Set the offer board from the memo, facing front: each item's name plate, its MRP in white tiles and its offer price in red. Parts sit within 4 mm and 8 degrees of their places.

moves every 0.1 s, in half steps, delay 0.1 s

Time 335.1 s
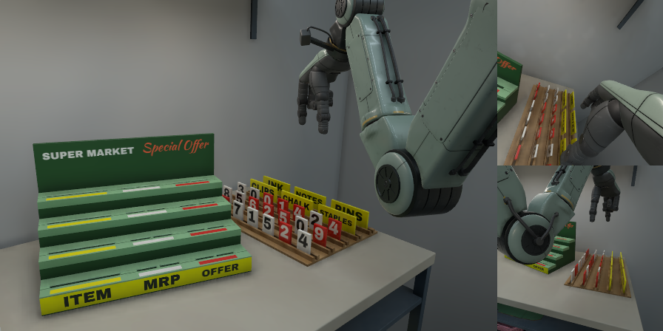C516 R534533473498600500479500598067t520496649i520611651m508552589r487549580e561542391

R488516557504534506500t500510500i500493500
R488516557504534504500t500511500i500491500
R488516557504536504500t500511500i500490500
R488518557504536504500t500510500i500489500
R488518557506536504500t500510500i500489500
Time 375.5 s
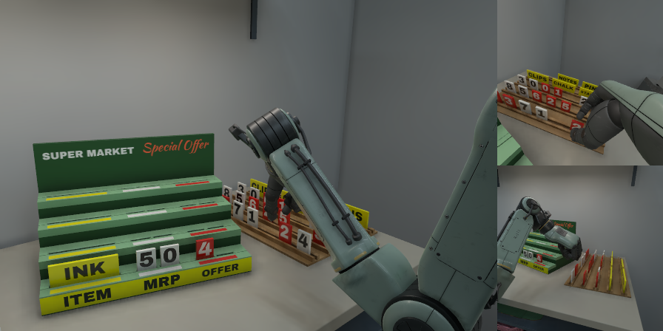C516 R517578448479592534579496561010t519535648i521577650m508552589r487548579e558579359

R519514513498518502500
R511522509500512500500
R506518502
R500506500
hold
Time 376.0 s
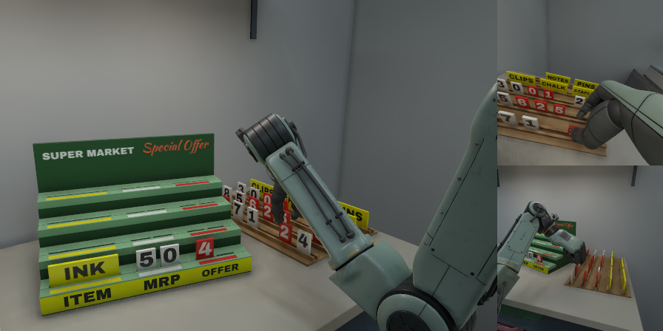C516 R521582451483592535587497550010t519535648i521577650m508552589r487548579e557579361

hold
R500508500i500498500
R500518500t500503500i500495500
R502522500i501495500
R502520500t501504501i501494500
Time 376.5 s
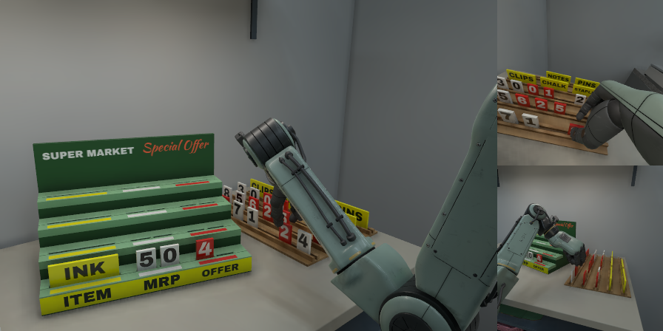C516 R521584451483592536586497550007t519537648i521574650m508552589r487548579e558579360

R500516500t500503500i501495500
R500512500t500504500i500495500
R500508500t500505500i501494500
Ri501494500
Rt500504500
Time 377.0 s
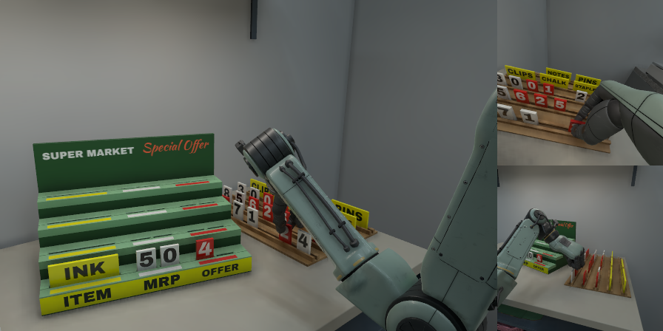C516 R521588451483592536586497550000t520543649i522566651m508552589r487548579e559580359

Rt500503499i500496498
Rt501509497i501490496m500500497r500501498
R500498500t501515495i502485494m500499496r500500496
R498486496500496500500t502515495i503485494
R494474494500492500500t502515495i503484494m500500496r500500497
